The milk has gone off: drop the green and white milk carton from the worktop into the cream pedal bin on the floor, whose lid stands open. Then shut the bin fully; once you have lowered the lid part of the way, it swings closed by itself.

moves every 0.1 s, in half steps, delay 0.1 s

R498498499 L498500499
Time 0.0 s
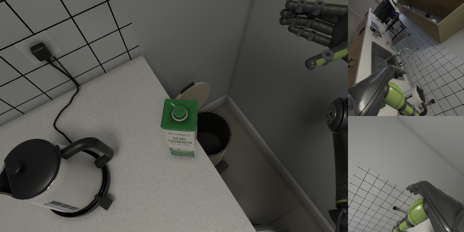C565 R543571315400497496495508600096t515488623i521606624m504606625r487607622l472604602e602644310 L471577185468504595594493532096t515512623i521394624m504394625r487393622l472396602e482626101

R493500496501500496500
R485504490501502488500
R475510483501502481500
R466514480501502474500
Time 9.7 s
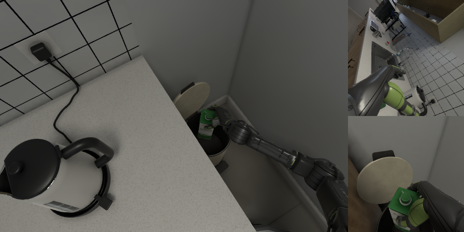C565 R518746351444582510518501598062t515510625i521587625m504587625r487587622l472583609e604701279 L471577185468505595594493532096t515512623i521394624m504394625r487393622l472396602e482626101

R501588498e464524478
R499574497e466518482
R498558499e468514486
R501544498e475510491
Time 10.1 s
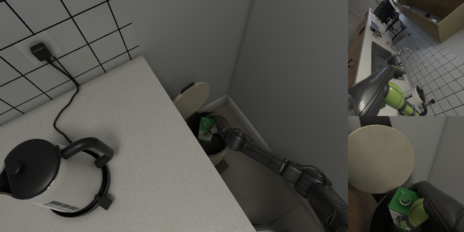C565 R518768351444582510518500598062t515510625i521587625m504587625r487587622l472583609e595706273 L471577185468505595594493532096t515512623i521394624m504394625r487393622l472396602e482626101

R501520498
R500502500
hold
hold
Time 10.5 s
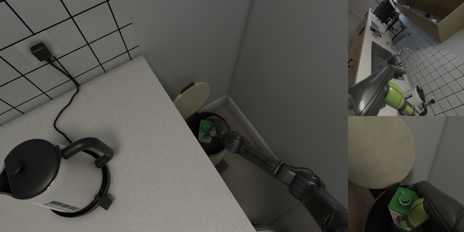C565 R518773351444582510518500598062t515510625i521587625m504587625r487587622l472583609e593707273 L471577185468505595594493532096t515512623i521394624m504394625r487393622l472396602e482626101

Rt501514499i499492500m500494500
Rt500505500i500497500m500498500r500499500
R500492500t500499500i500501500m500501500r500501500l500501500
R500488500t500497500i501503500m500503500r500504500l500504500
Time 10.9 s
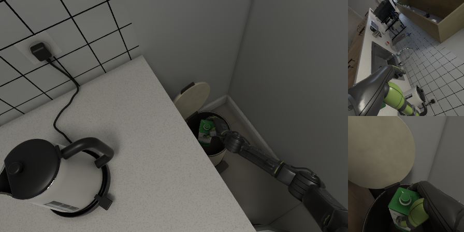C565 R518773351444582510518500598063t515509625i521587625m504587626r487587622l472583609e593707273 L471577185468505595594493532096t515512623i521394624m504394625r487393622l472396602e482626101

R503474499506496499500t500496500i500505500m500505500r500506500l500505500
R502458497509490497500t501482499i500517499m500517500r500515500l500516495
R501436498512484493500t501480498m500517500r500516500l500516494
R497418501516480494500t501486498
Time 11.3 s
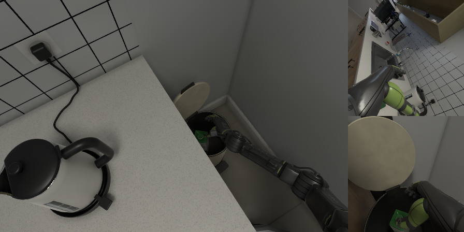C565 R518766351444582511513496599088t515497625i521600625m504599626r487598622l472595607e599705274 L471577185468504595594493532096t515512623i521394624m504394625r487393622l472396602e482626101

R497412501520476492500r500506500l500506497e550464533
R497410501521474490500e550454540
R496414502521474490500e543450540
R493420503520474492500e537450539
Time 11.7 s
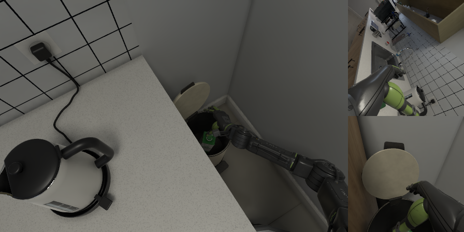C565 R518747351448584514495481598096t515488623i521606624m504607626r487607622l472604603e609696282 L471577185468504595594493532096t515512623i521394624m504394625r487393622l472396602e482626101

R492426504522474493500e531448537
R492430504523472491500e526448537
R492434504521472490500e523446534
R492438504521474490500e518444534
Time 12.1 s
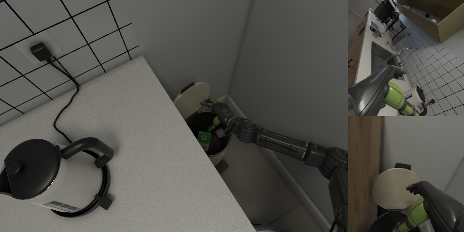C565 R517732353450585517474467591096t515488623i521606624m504607626r487607622l472604602e615685290 L471577185468504595594493532096t515512623i521394624m504394625r487393622l472396602e482626101

R491440506523474491500e515442532
R489440505523474491500e512440532
R487442508520474492500
R483446515520474492500
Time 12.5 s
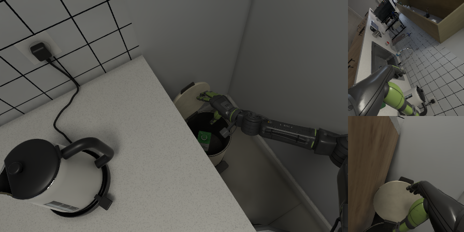C565 R515720354452585521455455577096t515488623i521606624m504607626r487607622l472604602e617672297 L471577185468504595594493532096t515512623i521394624m504394625r487393622l472396602e482626101

R473454530520476492500
R462462542519478493500
R459478547512484496500
R463494545507492497500
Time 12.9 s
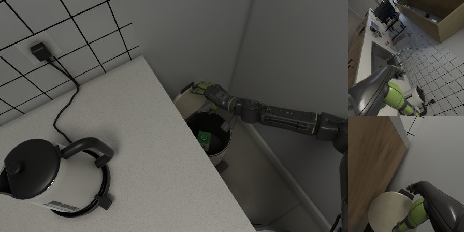C565 R508711362453585525440449561096t515488623i521606624m504607626r487607622l472604602e610661304 L471577185468504595594493532096t515512623i521394624m504394625r487393622l472396602e482626101

R467500543504496498500
R470502538
R480502527
R489500512
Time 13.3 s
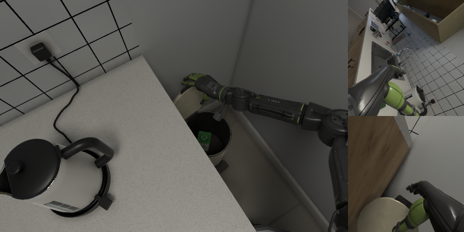C565 R502712371453585525437448558096t515488623i521606624m504607626r487607622l472604602e600659308 L471577185468505595594493532096t515512623i521394624m504394625r487393622l472396602e482626101

hold
hold
hold
hold
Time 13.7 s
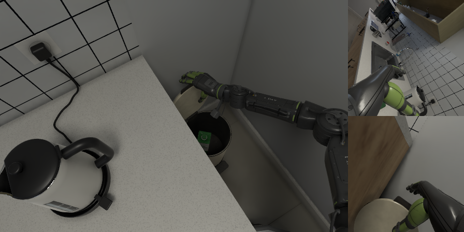C565 R501712372453585525437448558096t515488623i521606624m504607626r487607622l472604602e599659308 L471577185468504595594493532096t515512623i521394624m504394625r487393622l472396602e482626101

hold
R498498496
hold
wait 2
R503514499
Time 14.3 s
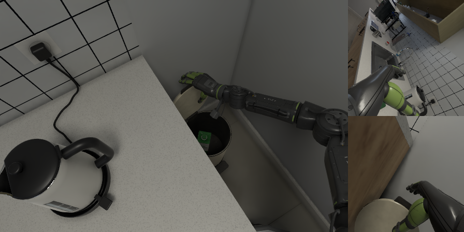C565 R501712372453585525437448558096t515488623i521606624m504607626r487607622l472604602e599660308 L471577185468504595594493532096t515512623i521394624m504394625r487393622l472396602e482626101

R503534499
R506550499500502500500
R509550494501502498500
R522534478497502493500
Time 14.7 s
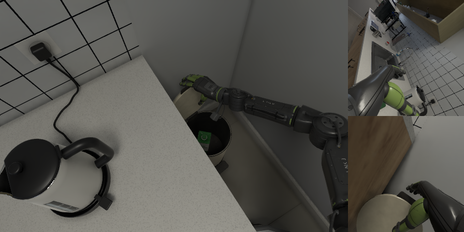C565 R501720372454585525438448559096t515488623i521606624m504607626r487607622l472604602e598668305 L471577185468505595594493532096t515512623i521394624m504394625r487393622l472396602e482626101

R531512461493502488500
R538506451491500482500i500495502
R539504449488500478500i500493503
R532506459489500481500i500491503e513424516
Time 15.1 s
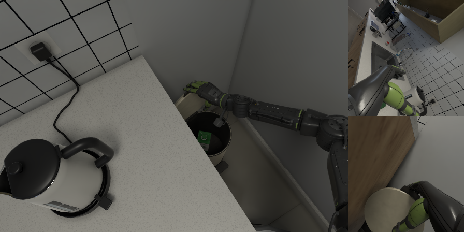C565 R508721364461589523434456561096t515488623i521612622m504607626r487607622l472604602e605659306 L471577184468504595594493532096t515512623i521394624m504394625r487393622l472396602e482626101

R523506469491500484500i500492503
R515494477493500488500i500496501
R513494473493500488500i500501500
R513494473493498488500i500503499
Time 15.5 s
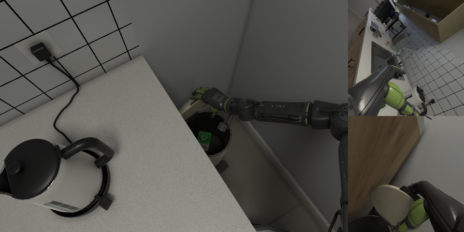C565 R513722358471594517430466564096t515488623i521602625m504607626r487607622l472604602e606648308 L471577185468504595594493532096t515512623i521394624m504394625r487393622l472396602e482626101

R518494469493500486500
R529496459488500478500
R537496452485500476500e539518485
R534496453487498477500e533520486
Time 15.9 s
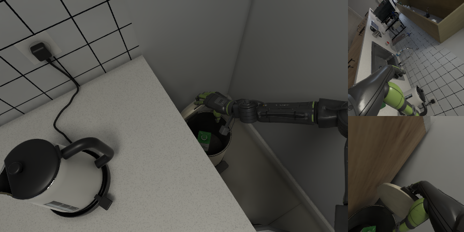C565 R518722351481597512428478565096t516488623i521604625m504607626r487607622l472604602e609646307 L471577185468504595594493532096t515512623i521394624m504394625r487393622l472396602e482626101

R524498461491498482500e521516490
R512500479495498489500e508508496
R502500494498500496500
R500498500
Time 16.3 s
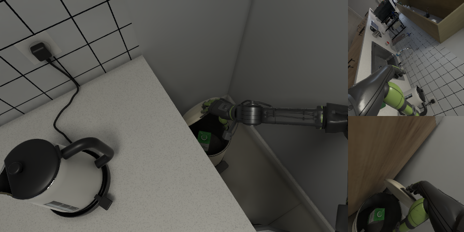C565 R524722343493600504425492566096t516488623i521604625m504607626r487607622l472604602e614650305 L471577185468504595594493532096t515512623i521394624m504394625r487393622l472396602e482626101

hold
hold
hold
hold
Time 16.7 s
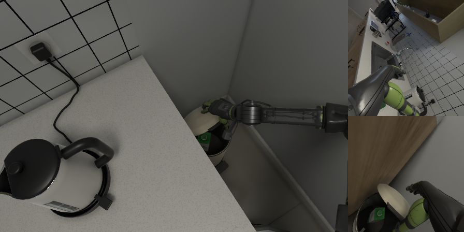C565 R524722343494600504425493566096t516488623i521604625m504607626r487607622l472604602e614650305 L471577185468504595594493532096t515512623i521394624m504394625r487393622l472396602e482626101

hold
R502482497
R504466493e521524487
R508450488e528540480
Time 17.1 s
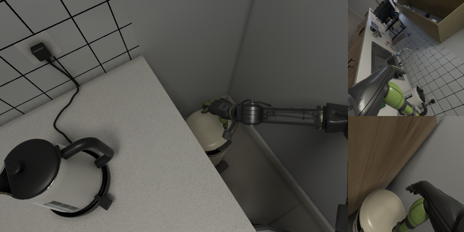C565 R524721343494600504425493566096t516488623i521604625m504607626r487607622l472604602e615650305 L471577185468505595594493532096t515512623i521394624m504394625r487393622l472396602e482626101

R509438487e524546478
R509434487e519536482
R508436488e513524487
R507448490e506508494
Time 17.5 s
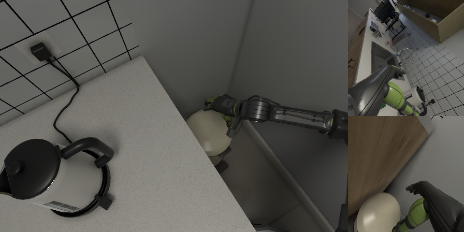C565 R525709341494600504425493566096t516488623i521604625m504607626r487607622l472604602e620659301 L471577185468504595594493532096t515512623i521394624m504394625r487393622l472396602e482626101

R506464492
R503480495
hold
R498498499
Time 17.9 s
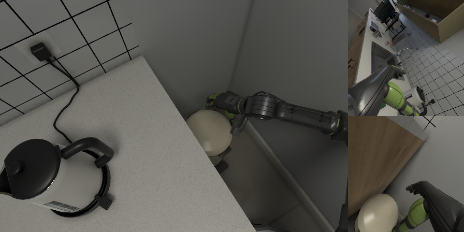C565 R527701339494600504425493566096t516488623i521604625m504607626r487607622l472604602e621660300 L471577185468504595594493532096t515512623i521394624m504394625r487393622l472396602e482626101

hold
hold
hold
hold
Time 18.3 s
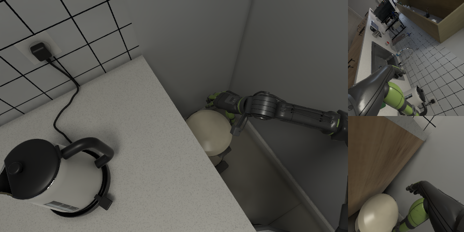C565 R527701339494600504425493566096t516488623i521604625m504607626r487607622l472604602e621660300 L471577185468504595594493532096t515512623i521394624m504394625r487393622l472396602e482626101

hold
hold
hold
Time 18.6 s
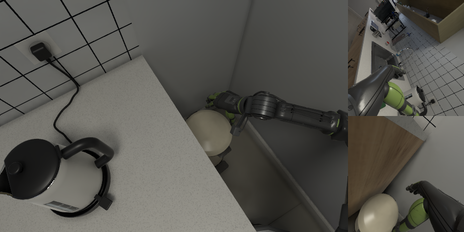C565 R527701339494600504425493566096t516488623i521604625m504607626r487607622l472604602e621660300 L471577185468504595594493532096t515512623i521394624m504394625r487393622l472396602e482626101

hold
hold
hold
hold
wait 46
done
